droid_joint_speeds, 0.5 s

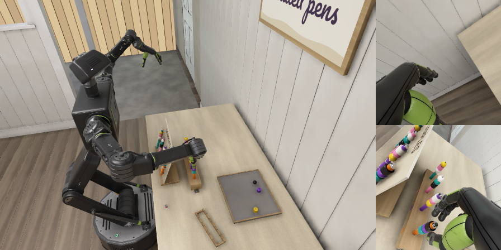R joints 116 67 -122 88 -45 68 109, 455 -333 155, -1 -1 -100, 18 98 -1, 27, tips 15 26 124, 24 68 125, 6 68 125, -10 40 59, -22 40 54. L joints 90 93 -44 116 -88 99 -151, 339 431 348, 0 0 -100, -99 -10 0, 96, tips 15 12 123, 21 -106 124, 4 -106 125, -13 -107 122, -28 -104 102. Torso joints 415. Base. Camera 311 -1145 1035, 12 78 -62, 98 -19 -5

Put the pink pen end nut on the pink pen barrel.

[0.14, 0.05, 0.08, -0.02, 0.02, 0.31, -0.05, 0.74, 0.000, 0.003, 0.000, 0.000, 0.000, 0.000, 0.000, -0.002, 0.000, 0.000, 0.000, 0.003, 0.002, -0.002, 0.005, 0.00, 0.00, 0.00, 0.00, 0.00, 0.00, 0.00, 0.00, 0.000, 0.000, 0.000, 0.000, 0.000, 0.000, 0.000, 0.000, 0.000, 0.000, 0.000, 0.000, 0.000, 0.000, 0.000, 0.000, 0.000, 0.000, 0.000]
